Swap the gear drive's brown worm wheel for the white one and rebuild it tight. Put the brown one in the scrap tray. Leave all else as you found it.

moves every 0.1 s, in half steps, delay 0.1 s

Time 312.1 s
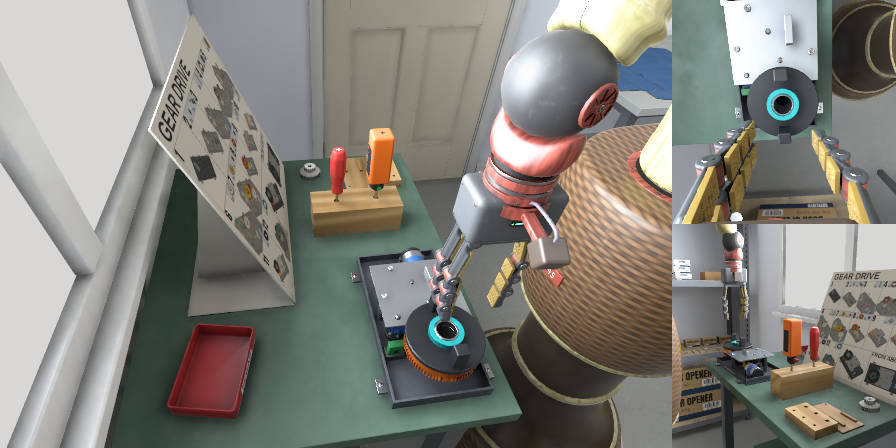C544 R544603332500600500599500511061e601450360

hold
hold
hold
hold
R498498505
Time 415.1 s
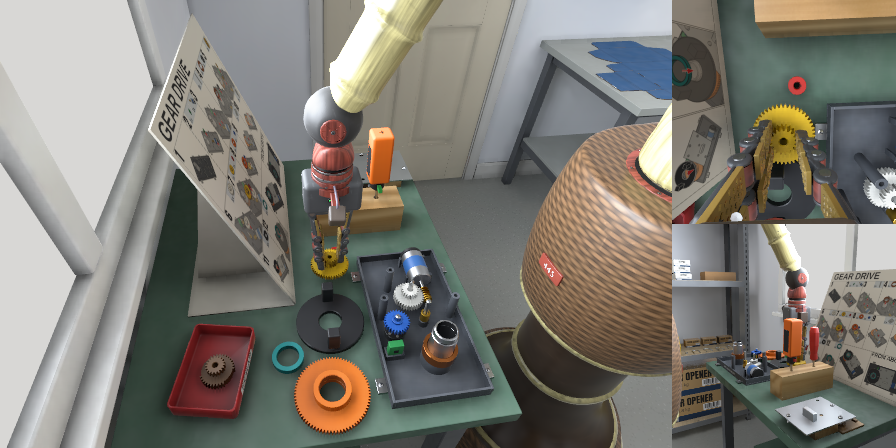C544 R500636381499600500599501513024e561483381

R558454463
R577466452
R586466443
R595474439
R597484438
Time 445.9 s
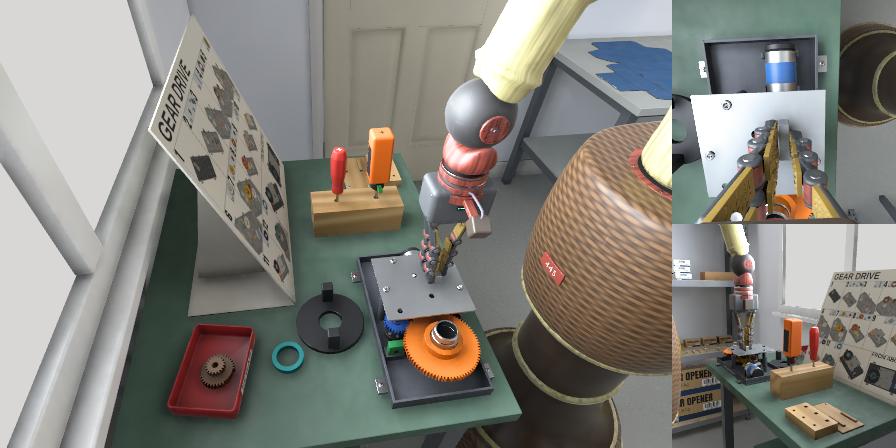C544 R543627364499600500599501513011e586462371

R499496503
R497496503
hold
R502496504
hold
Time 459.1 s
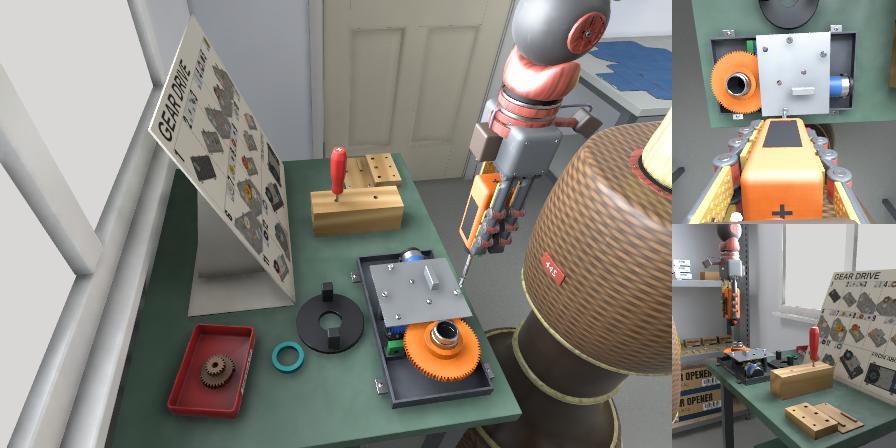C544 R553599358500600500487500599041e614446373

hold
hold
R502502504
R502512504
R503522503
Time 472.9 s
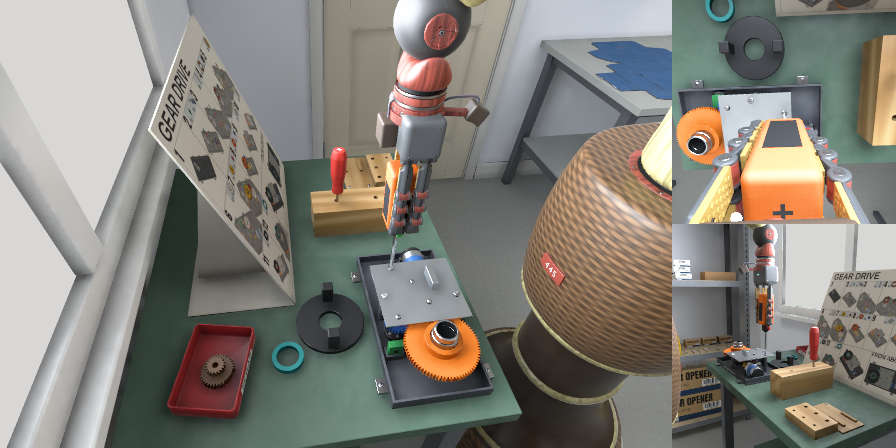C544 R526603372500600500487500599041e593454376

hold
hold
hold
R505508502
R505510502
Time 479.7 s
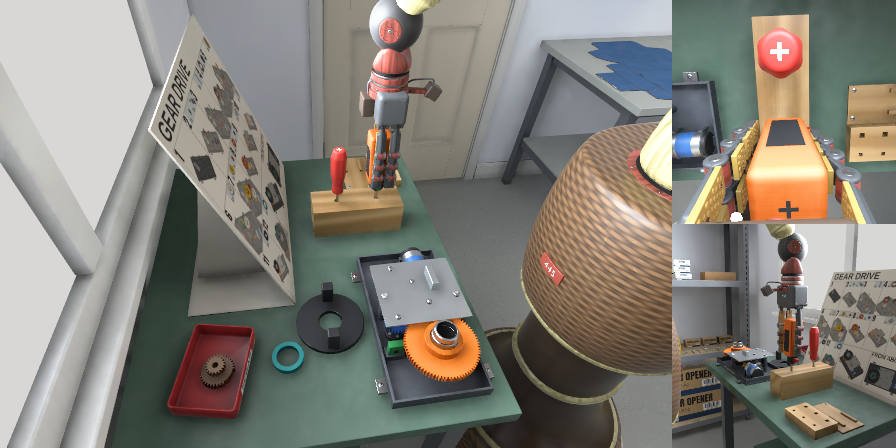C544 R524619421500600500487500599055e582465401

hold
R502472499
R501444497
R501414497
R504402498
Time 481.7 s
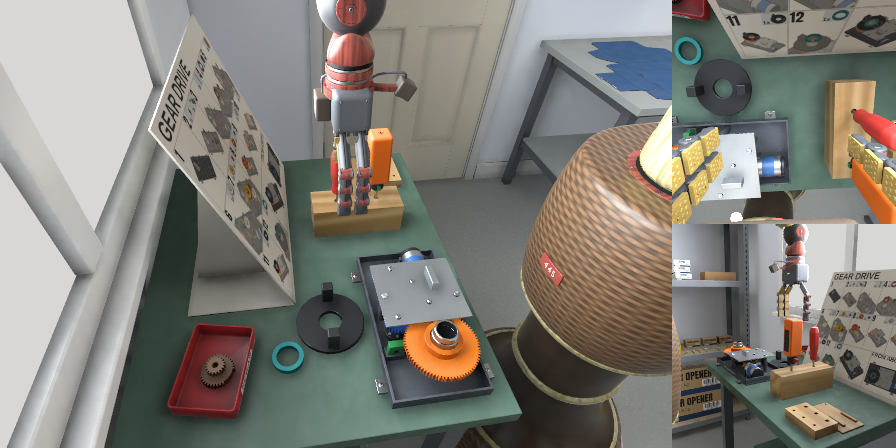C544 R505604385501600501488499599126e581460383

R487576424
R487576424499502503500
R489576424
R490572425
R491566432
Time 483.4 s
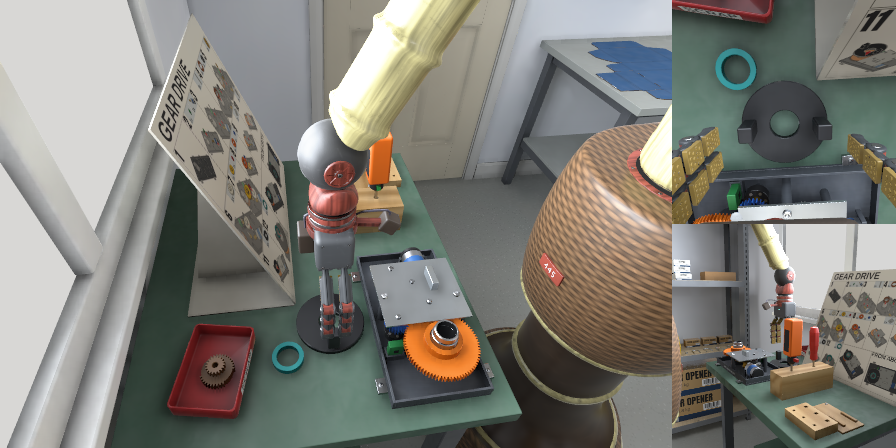C544 R499635355500600500489500599126e562482365

R502510504
R502526504
R502538504
R501536502498498501500
R503532503
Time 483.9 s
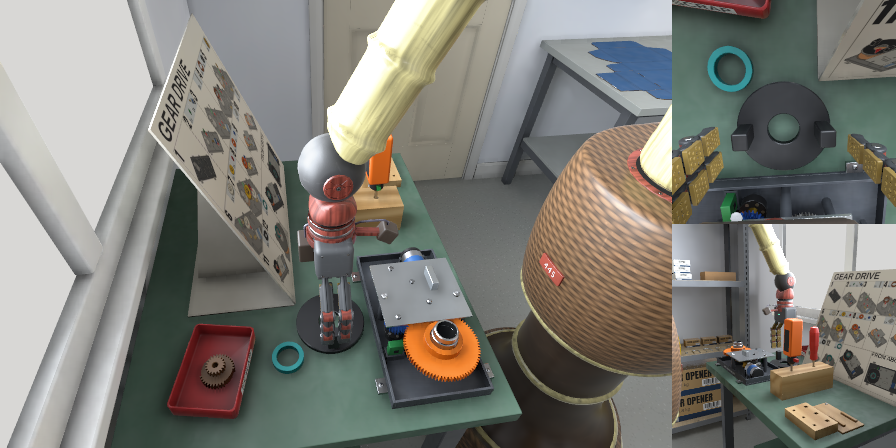C544 R499641355500600500489500599126e559485365

R503524503500500500476
R503514501
R500504500
R501498502
hold
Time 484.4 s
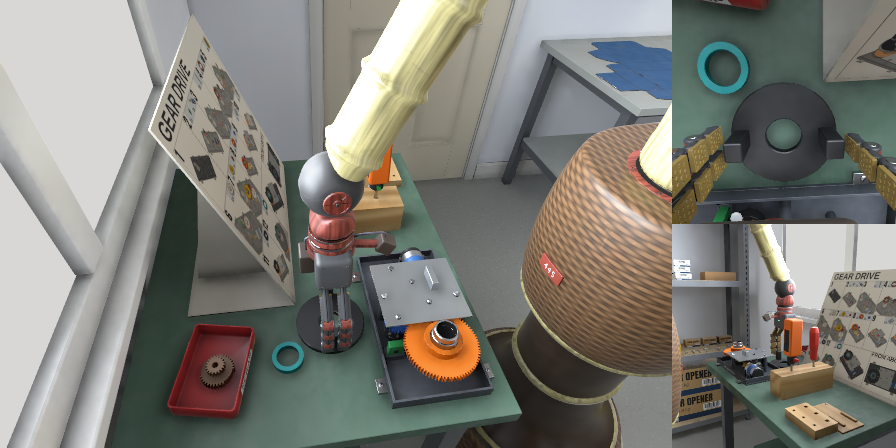C544 R499646355500600500488500599117e557489365

hold
hold
hold
R501470502
R503440501
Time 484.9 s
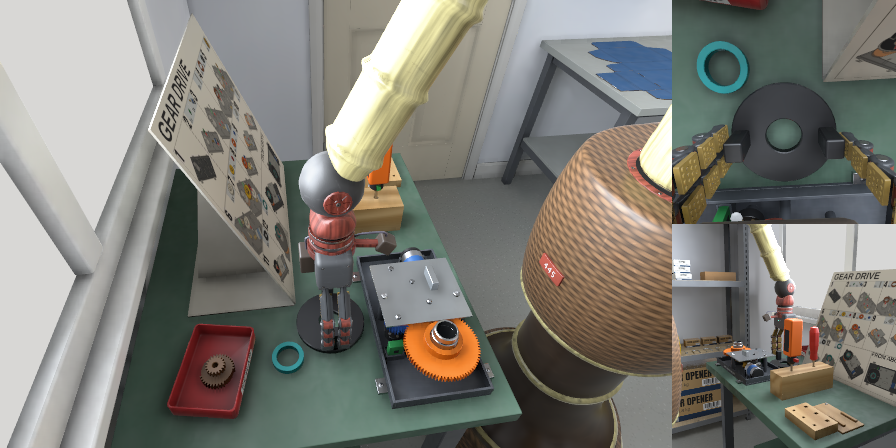C544 R499646355500600500488500599111e557489365

R502412499
R512408497
R526416490
R549432482
R573450471500498500500
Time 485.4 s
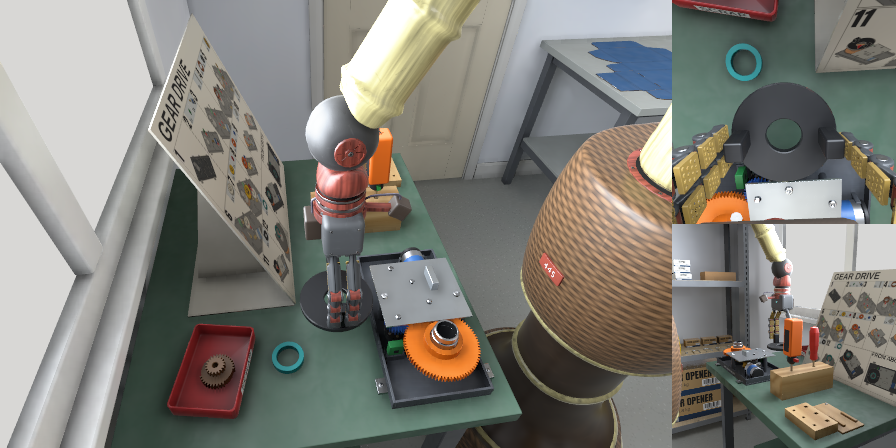C544 R503626353500600500488500599111e566476366

R591460463
R604468457
R607474455499498498500
R606488458
R601500461
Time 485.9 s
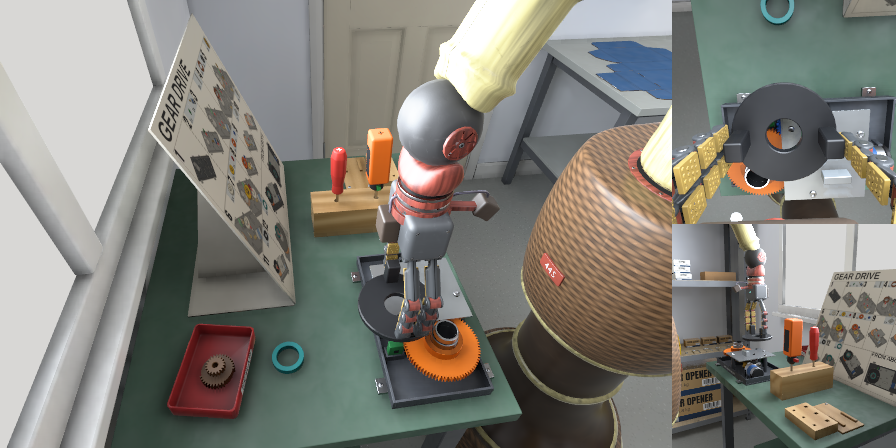C544 R527618343499600501487499599111e583464361

R583510469499498498500
R560510477
R532506488
hold
hold
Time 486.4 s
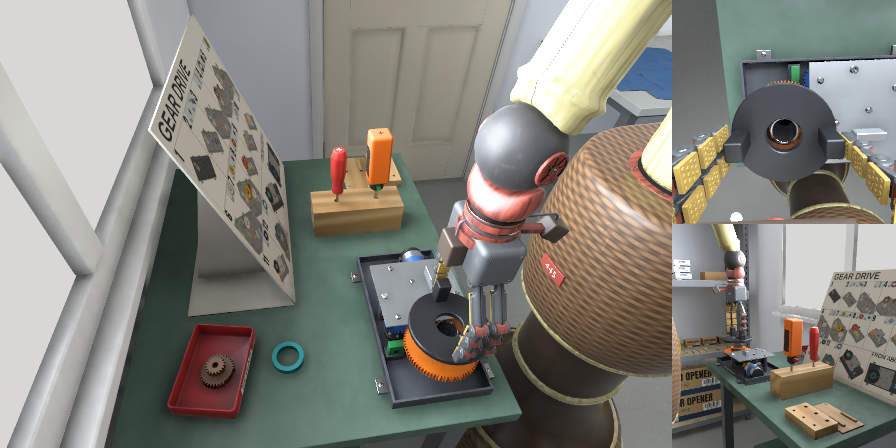C544 R543620336499600500486499599111e591461357

hold
hold
R503498503
R504500505
R504504505
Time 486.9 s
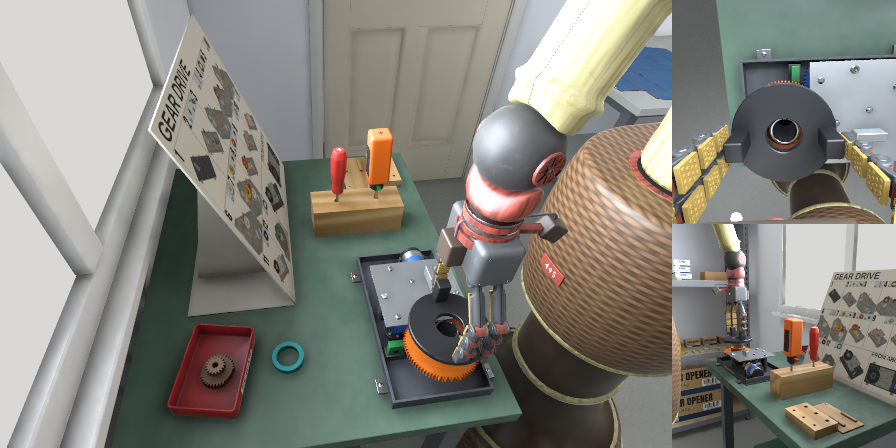C544 R543621336500600500486500599111e591461357

R503504503
R501506502
R501506502
R501506502
R501504502
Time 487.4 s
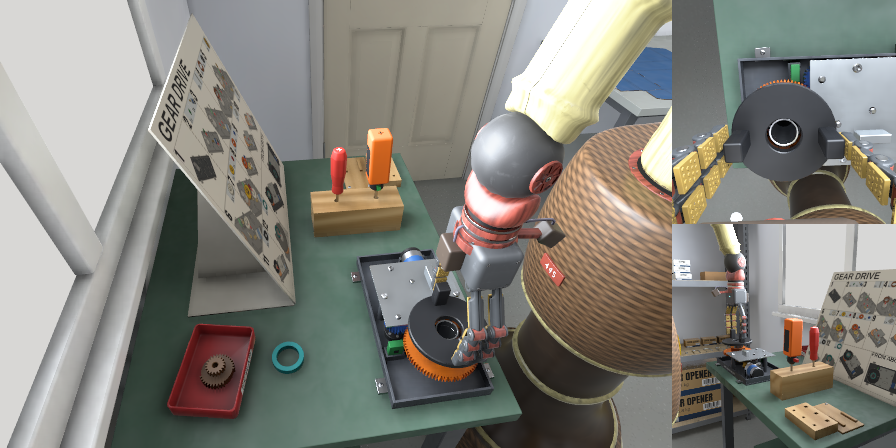C544 R543623336500600500486500599111e590462357

R501504502
R503506503
R503506503
R503506501
R503502501499500498500
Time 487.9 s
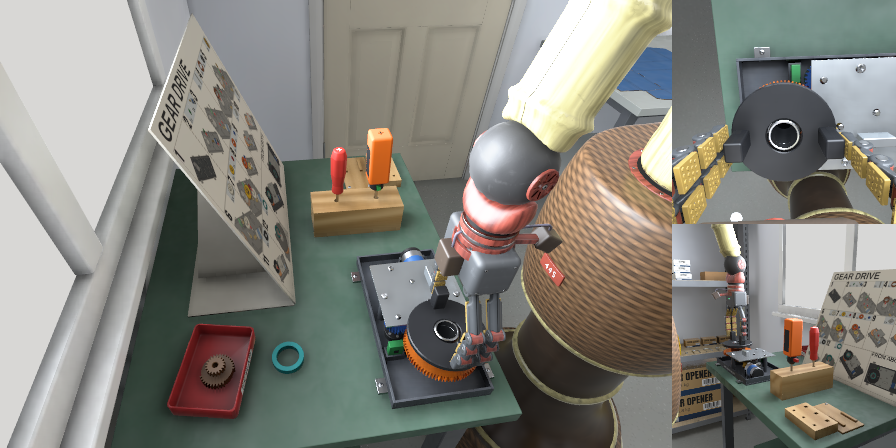C544 R543625336499600500486500599111e588464356

hold
R503498503
hold
R505498502500500500510
R505496502
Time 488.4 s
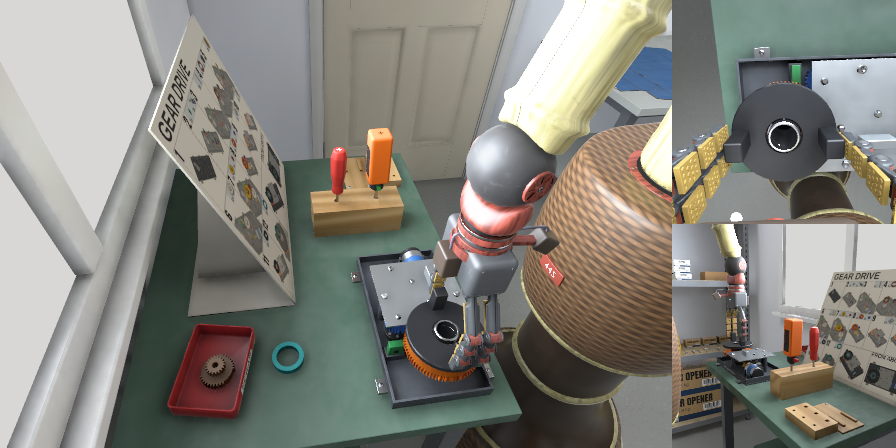C544 R543626336500600500486500599111e588464356

hold
hold
hold
R501494502
hold
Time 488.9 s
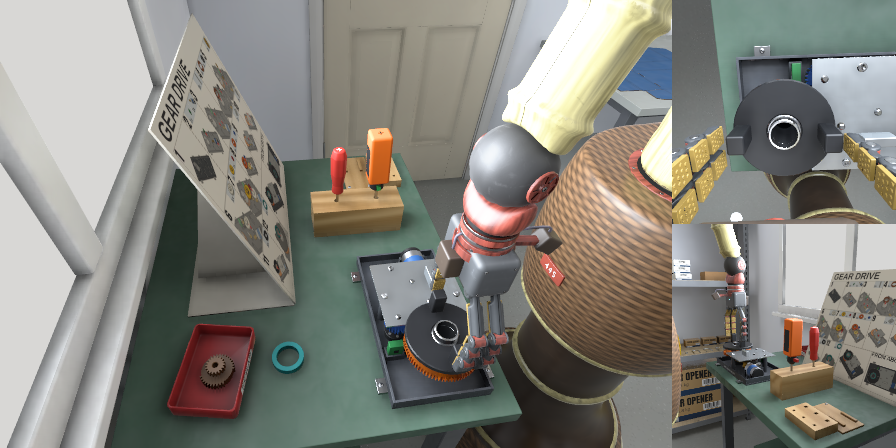C544 R543626336500600500486500599121e588464356

hold
hold
hold
hold
R501472502
R501446502500500500460
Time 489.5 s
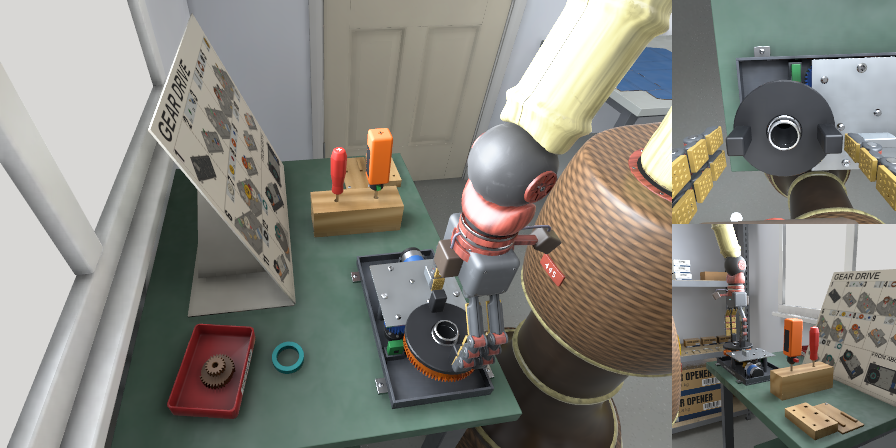C544 R543626336500600500486500599121e588464356

R496430502500500500460
R495436502500502500460
R477458502500506500500
R457482502500512500500
R432506505499518498460
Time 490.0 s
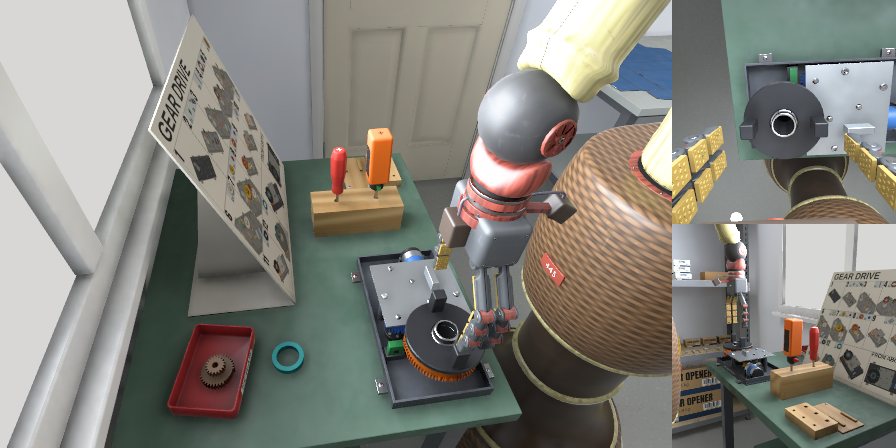C544 R541612336499600500488500599119e595457360

R414520504499522498460
R401532506500526500460
R399540505501526502465
R399544505499528503500
R397544505499528503500
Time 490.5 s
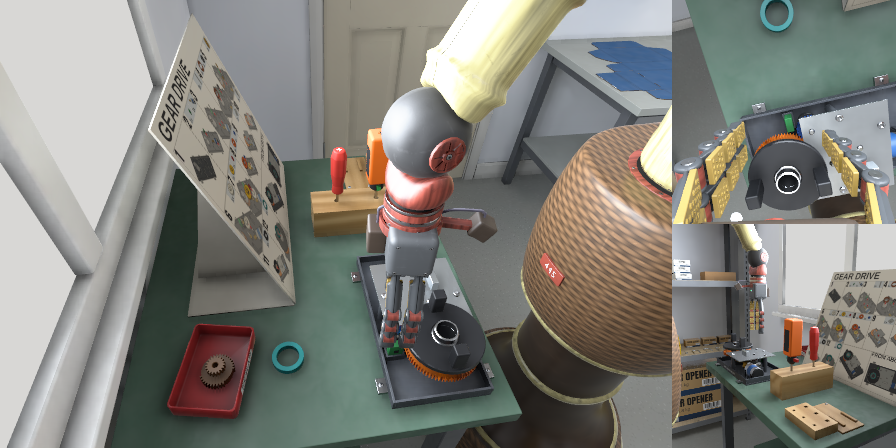C544 R519619337501600500508500600077e579467358

R396542504499528503500
R396542504501526502500
R402542503501526502500
R412540505500524504500
R434538504500518504500
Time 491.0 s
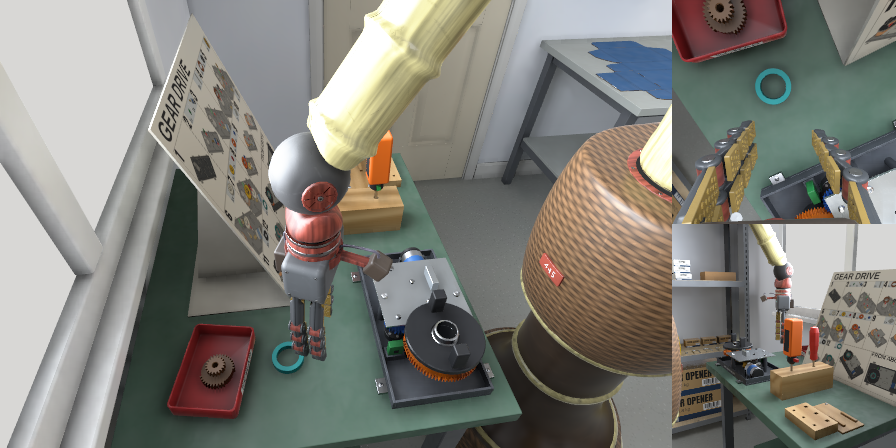C544 R492631338502600500531499595061e560484357

R460532503499510503500
R483518501499504503500
hold
hold
hold
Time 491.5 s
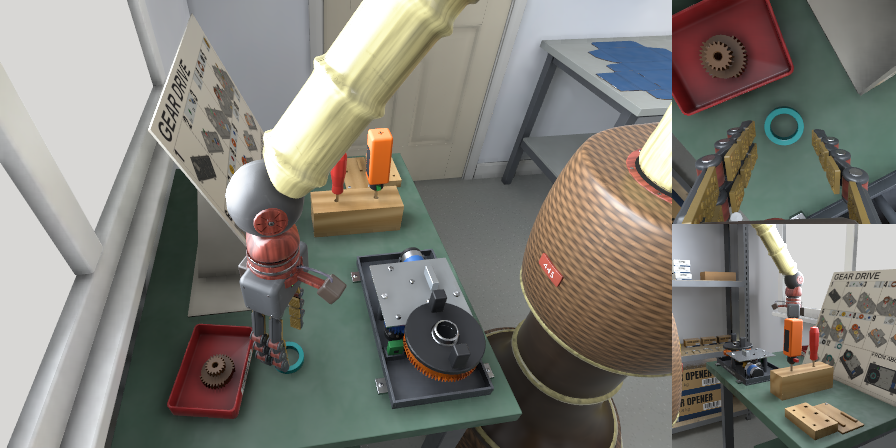C544 R482638338501600500540500592061e553493357

R501512502
R501526502
R502538504
R502536504
R503532503
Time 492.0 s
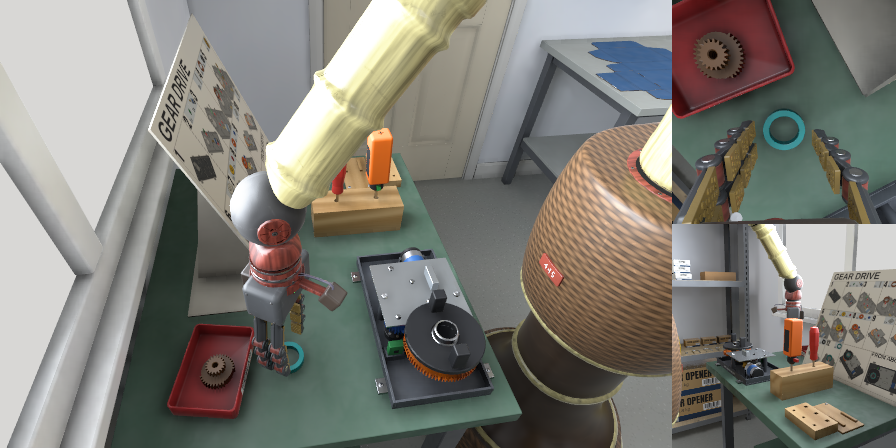C544 R482642338500600500540500592061e552497356

R501522502501500502479
R503512501
hold
R501498502
hold
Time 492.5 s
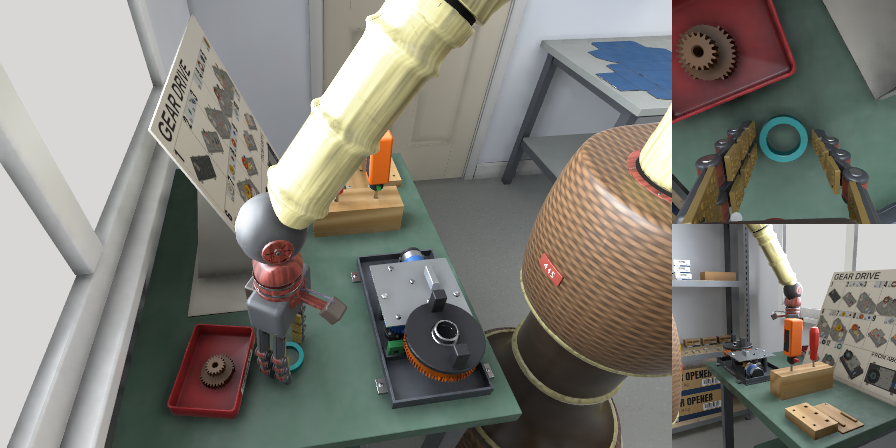C544 R482649338500600500540500592061e550501356

hold
hold
hold
hold
hold
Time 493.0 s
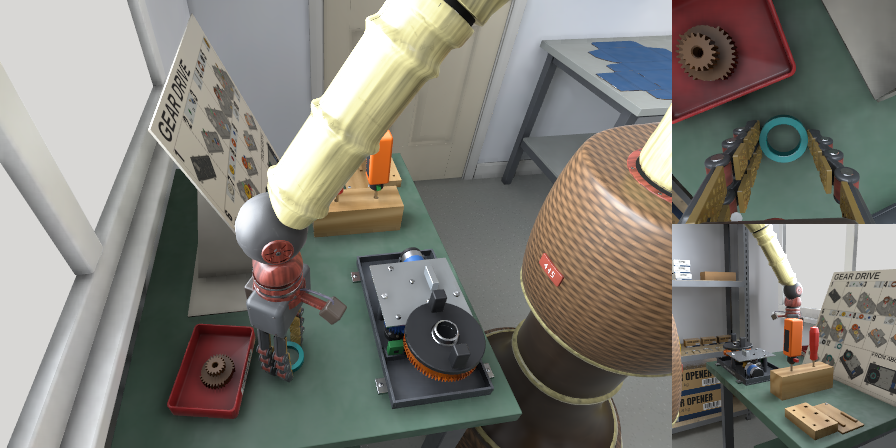C544 R482649338500600500540500592050e550501356

hold
hold
hold
R505474502498502501500
R510450502498504501500
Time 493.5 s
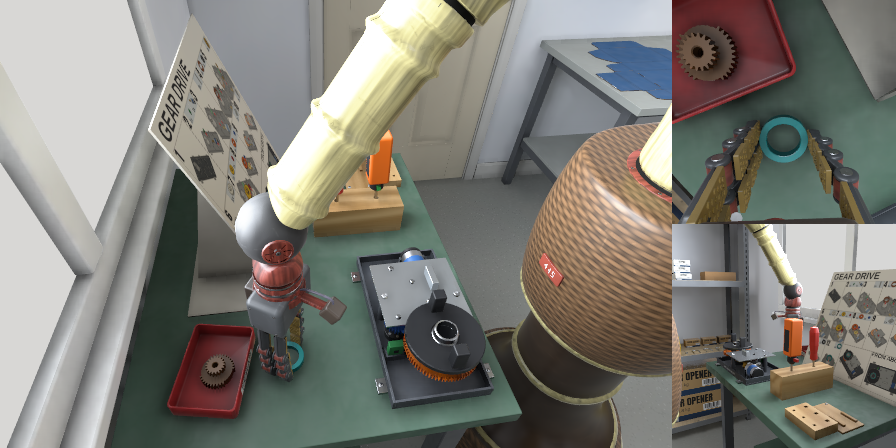C544 R482649338500600500540500592050e550501356

R522440501500510500500
R542448501501520497500
R568452500499532498500
R585450498500542500500
R598446499500548500500
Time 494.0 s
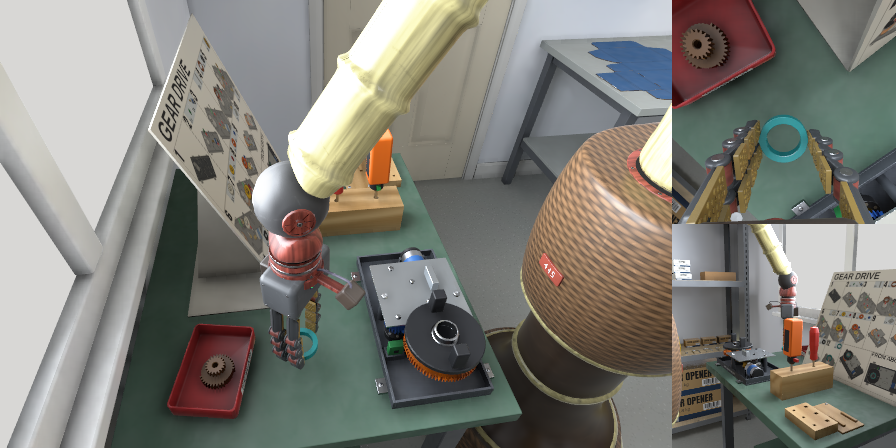C544 R490637338500600500552500585050e558488356

R603446499499550498500
R604446501498550496500
R604448501500552496500
R603450499501552497500
R605454498499552498500
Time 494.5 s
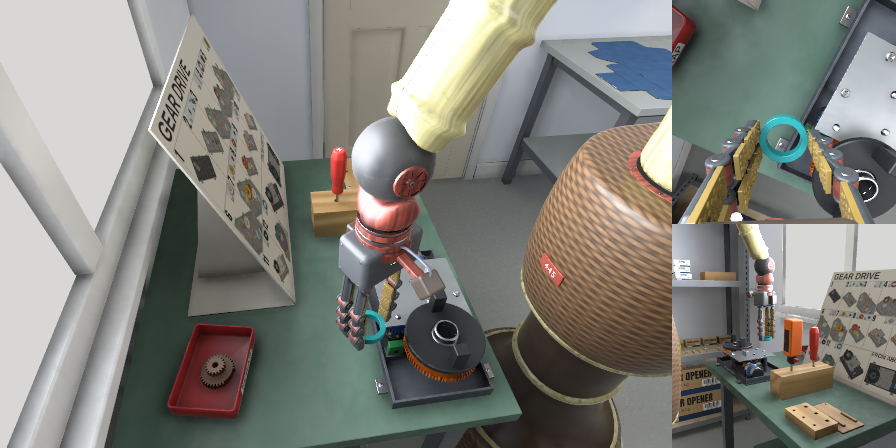C544 R516624337499600500584501555050e576470357

R598460499499548498500
R586472500499542498500
R568494500501532497500
R548514500501524497500
R529532500499514498500
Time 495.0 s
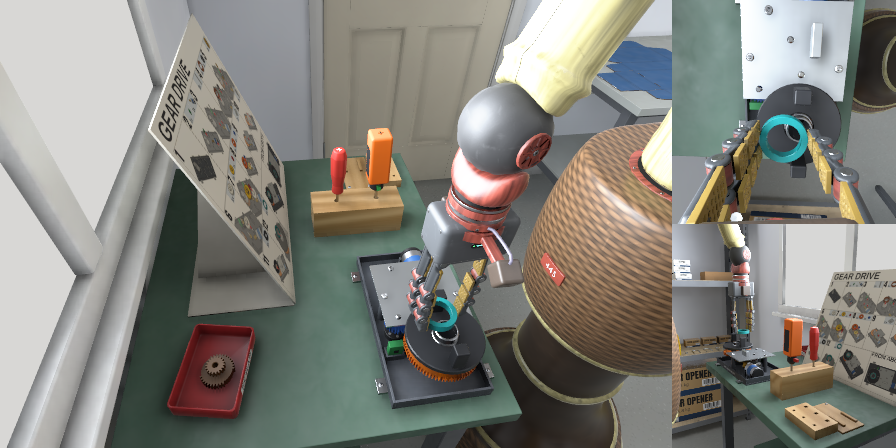C544 R540617336499600500599501516050e592460358

R514538502499508498500
R508526503
hold
hold
hold
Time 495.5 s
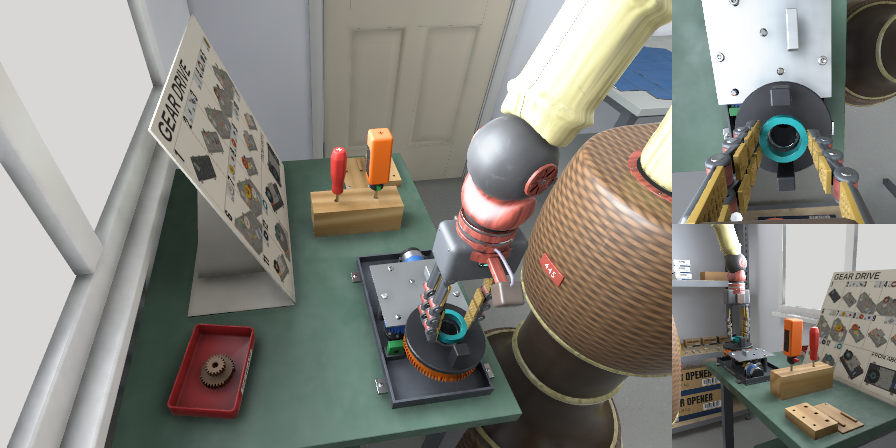C544 R543623336500600500599500511050e589463356

hold
R499500503
R499502503
R501504502
R503506501498500501500
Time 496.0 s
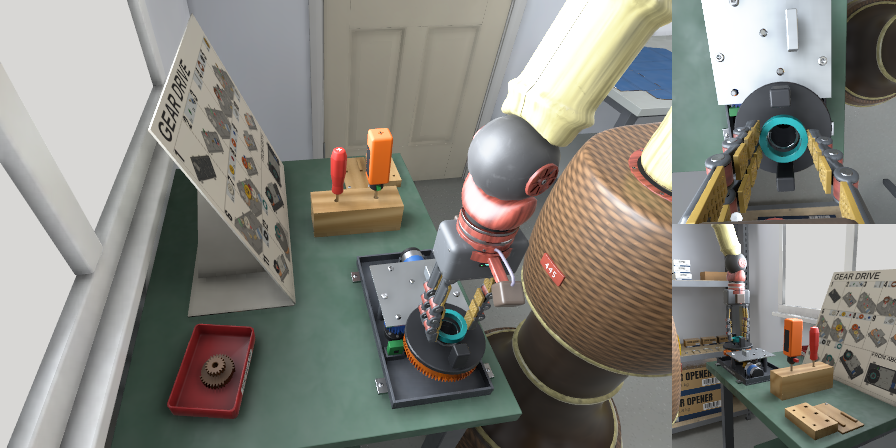C544 R543624336500600500599500511050e589463356

R503508503
R502508504
R502508504
R501508502
R501508502
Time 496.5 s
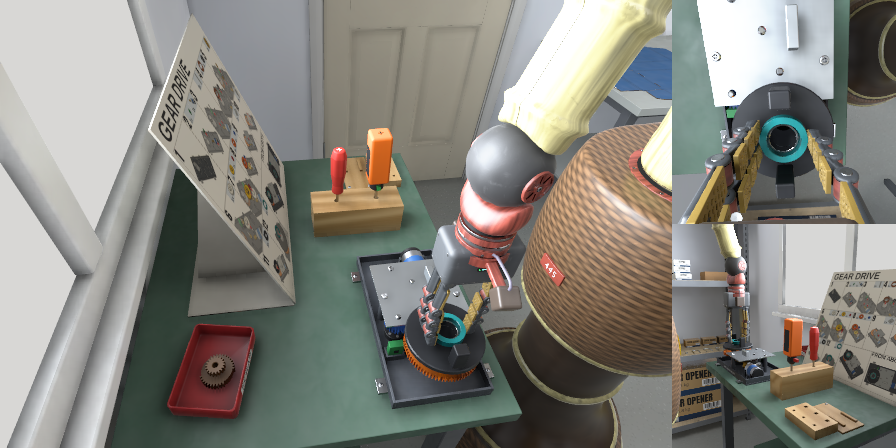C544 R543626336500600500599500511050e587465356

R503508501
R501510502
R501514502
R501518502
R503522503
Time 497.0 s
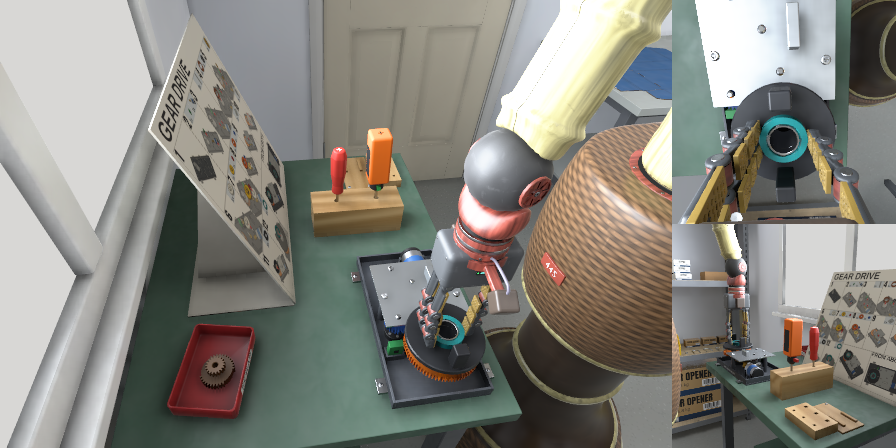C544 R543627336500600500599500511050e586466355

hold
R503522503
hold
R503520503
hold
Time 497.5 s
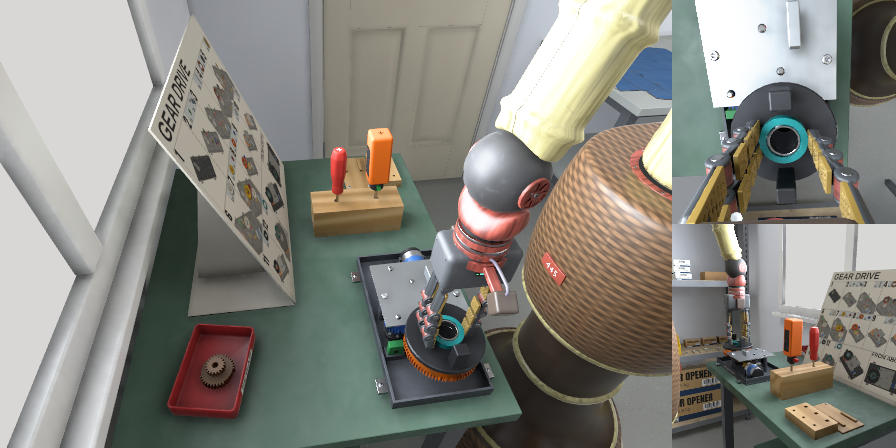C544 R542628336500600500599500511050e586466355

hold
R503508503500500500510
R503498503500500500509
R503496503
hold
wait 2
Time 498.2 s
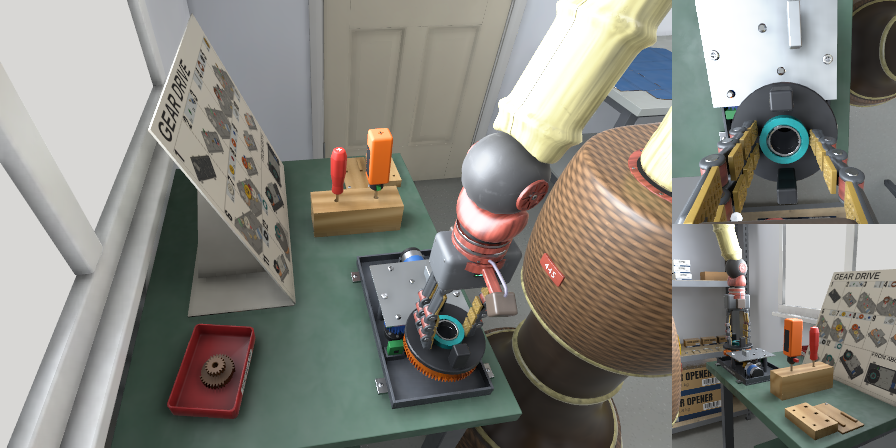C544 R542628336500600500599500511059e586466355

hold
hold
hold
hold
R501482502
R501470502500500500479
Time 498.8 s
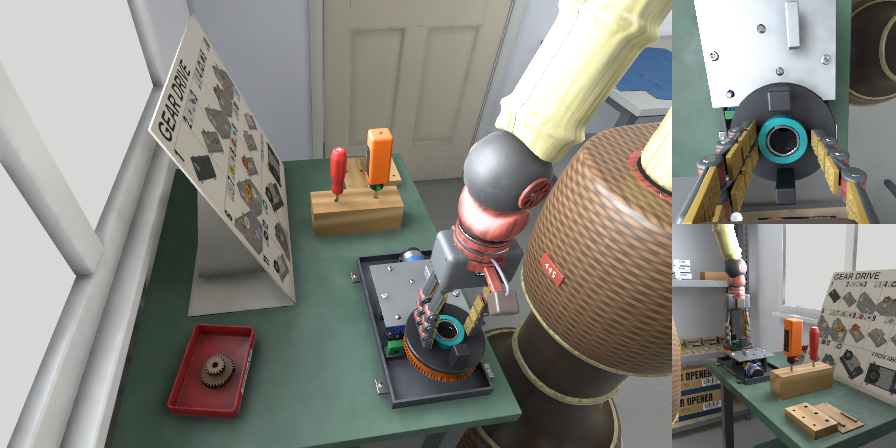C544 R543628336500600500599500511059e586466355

R501474502
R503488503
hold
hold
hold
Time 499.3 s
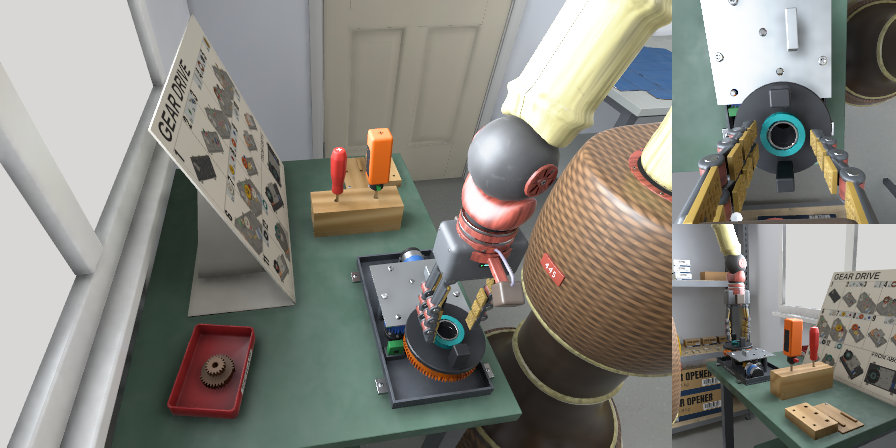C544 R543624336500600500599500511054e589463356

hold
hold
R501498502
R501504502
R501510502
R502514504
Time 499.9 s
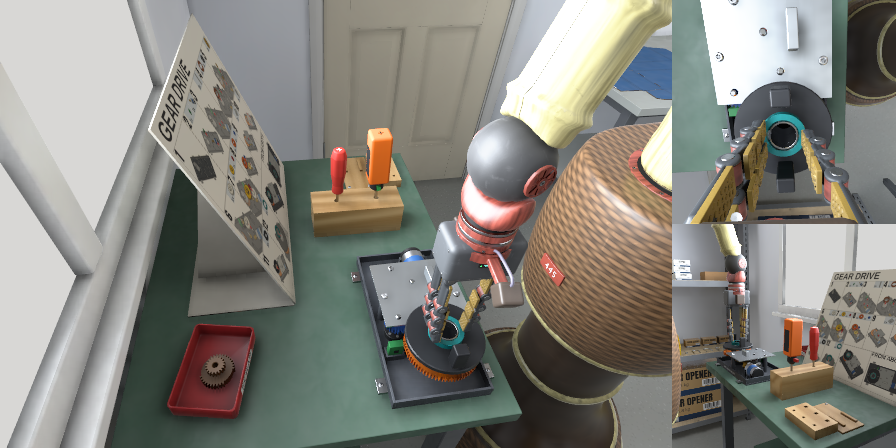C544 R543624336500600500599500511038e588463356

R501514502
R502520504
R502524504
hold
R503524503
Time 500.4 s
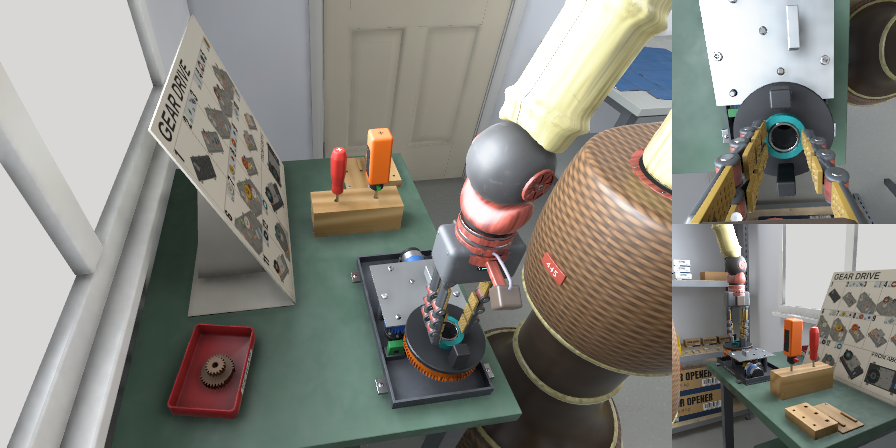C544 R542625336500600500599500511038e587465356

hold
hold
R503512503
R503502503
R502494504
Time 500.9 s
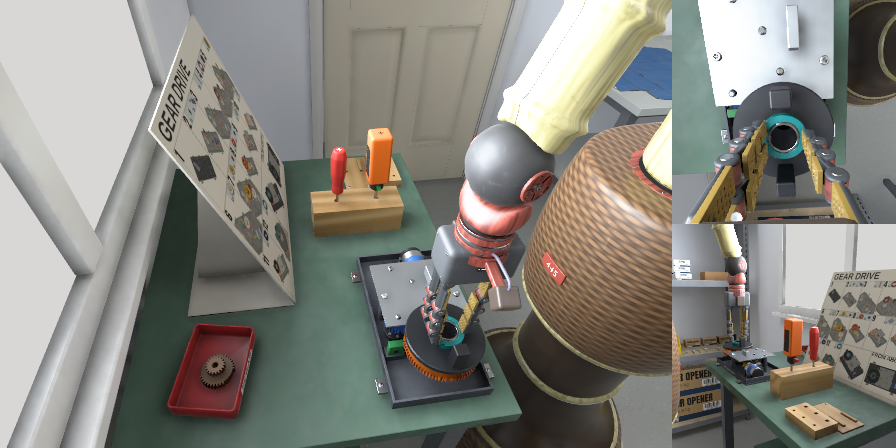C544 R543626336500600500599500511038e587465356

R502488504499500503520
R503486503
R505490502
hold
hold
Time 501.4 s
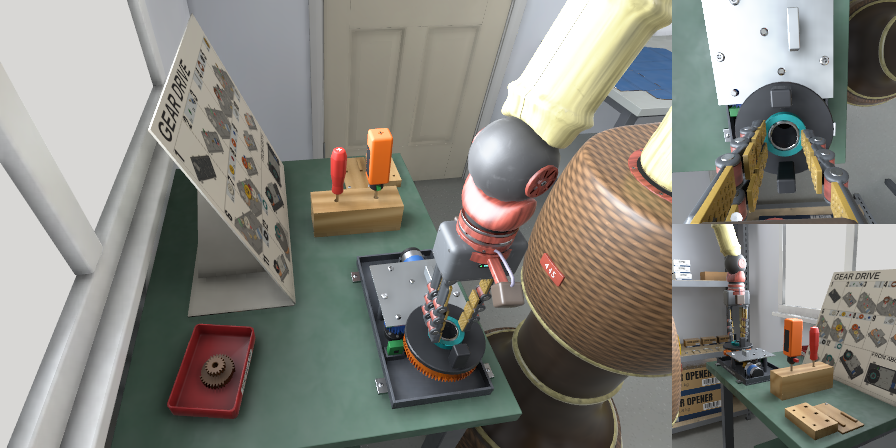C544 R542624336499600500599501511038e589463356

hold
hold
hold
hold
R501506502
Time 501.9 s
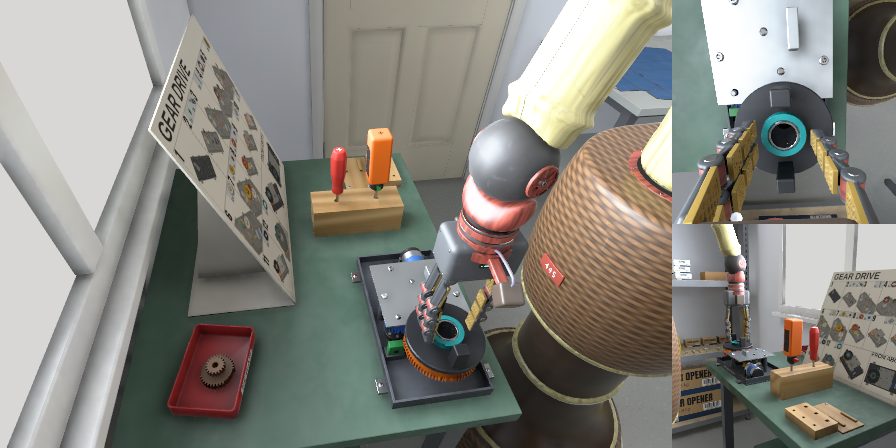C544 R543624336499600500599501511058e589463356

R501514502
R502516504
R501508502500500500482
R501502502
hold
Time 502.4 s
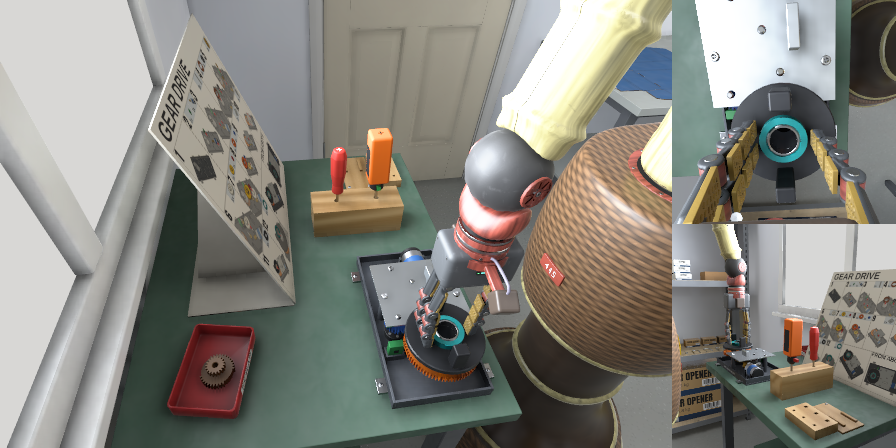C544 R543628336500600500599500511058e587465356

hold
hold
hold
hold
hold
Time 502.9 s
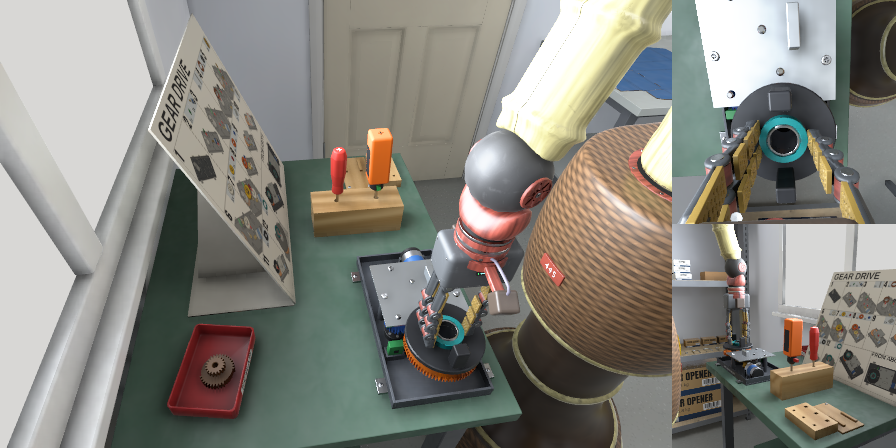C544 R543628336500600500599500511050e587465355

R501496502
R501492502
hold
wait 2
R501494502500500500510
R501496502
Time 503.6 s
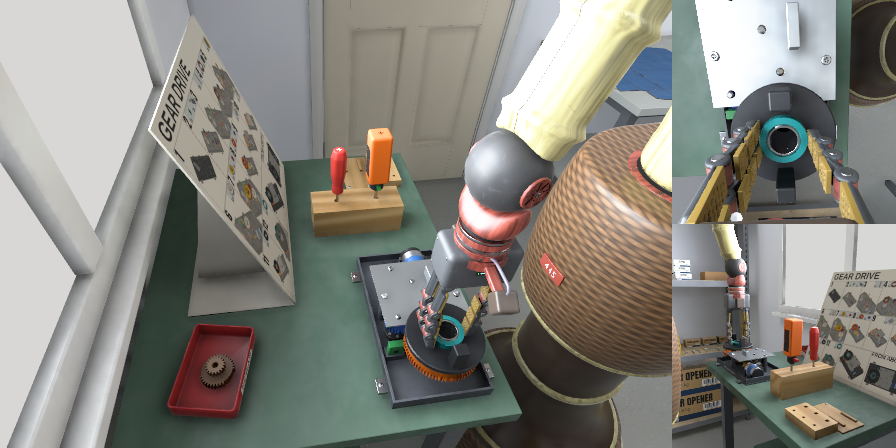C544 R543628336500600500599500511050e587465356

hold
hold
hold
hold
hold
R503498503
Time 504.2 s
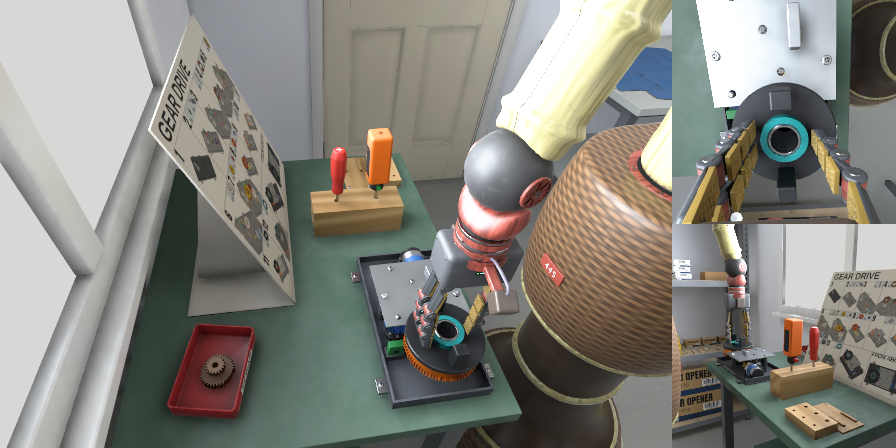C544 R542627336500600500599500511060e587465355

hold
hold
hold
R501478502
R501456502
R501434502
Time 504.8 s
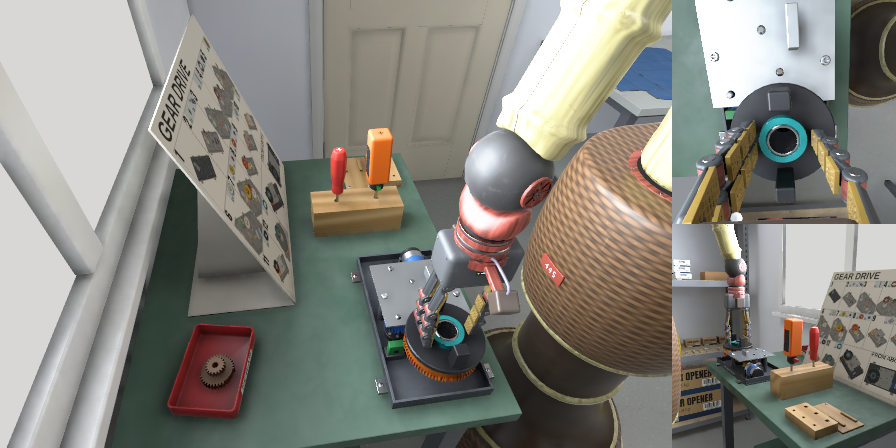C544 R543627336500600500599500511060e587465356

R503424503
R501420502
R501424502499500498520
R501438502
R501456502
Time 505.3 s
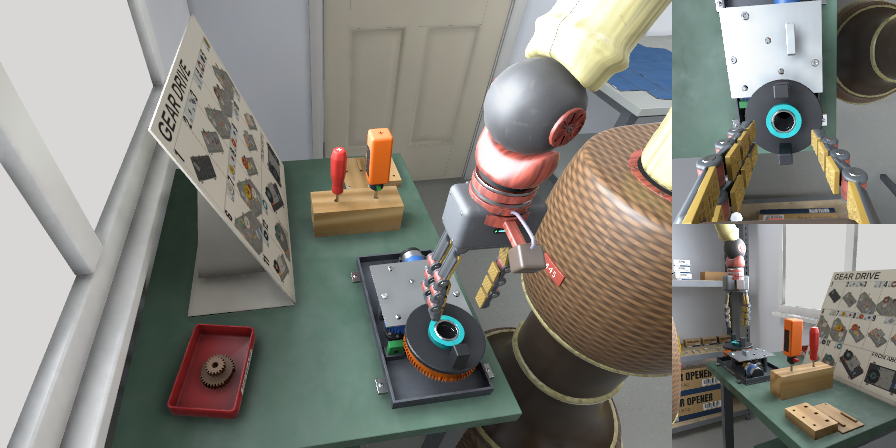C544 R543608336499600500599501511060e599454361

R501476502
R501490502
hold
hold
hold
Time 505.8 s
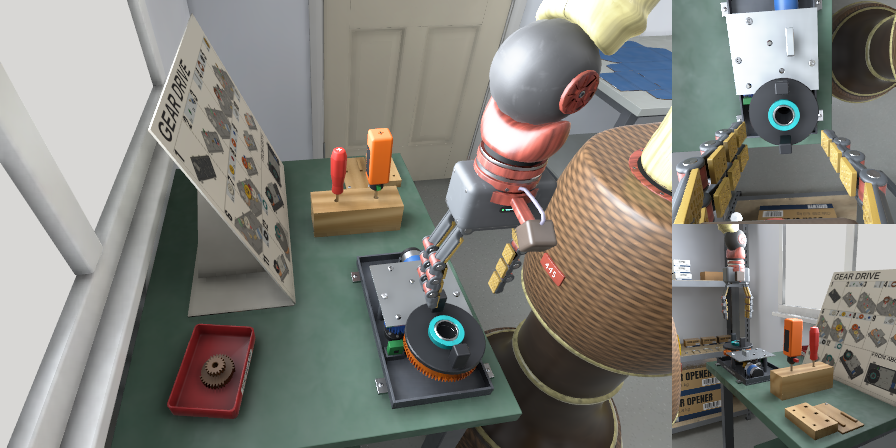C544 R542603336500600500599500511080e602452362

hold
hold
hold
hold
hold
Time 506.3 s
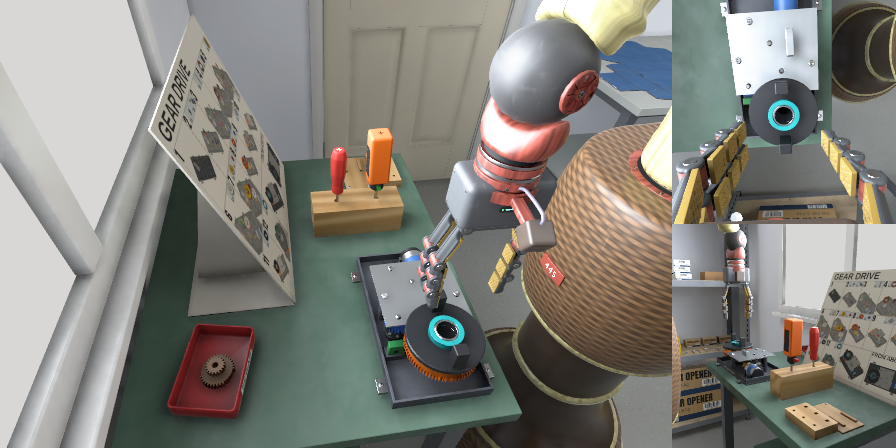C544 R543603336500600500599500511080e602452362

hold
hold
hold
hold
hold
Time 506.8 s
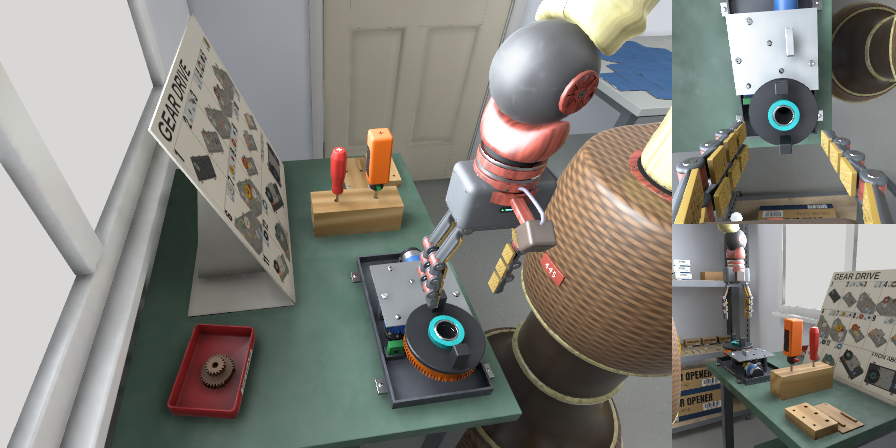C544 R543603336500600500599500511080e602452362

done
